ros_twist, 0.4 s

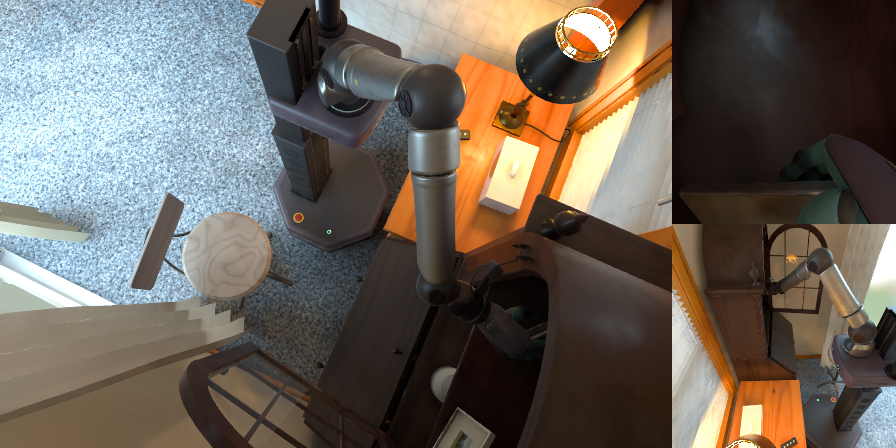R 643 -348 621, 75 43 -50, 63 -69 36, 27, tips 15 25 125, 21 68 125, 4 66 126, -12 68 122, -27 72 109. Camera 263 -490 1492, -9 18 -98, 91 42 0

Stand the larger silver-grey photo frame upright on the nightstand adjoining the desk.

twist: {linear: {x: -0.003, y: 0.004, z: -0.002}, angular: {x: 0.00, y: 0.00, z: 0.00}}
gripper: {position: 0.012}
thumb: {thumb_x: 0.000, thumb_y: 0.017, thumb_z: 0.000}
index: {index_x: 0.000, index_y: -0.015, index_z: 0.000}
middle: {middle_x: 0.000, middle_y: -0.019, middle_z: 0.000}
ring: {ring_x: 0.000, ring_y: -0.019, ring_z: 0.000}
little: {little_x: 0.000, little_y: -0.015, little_z: 0.000}
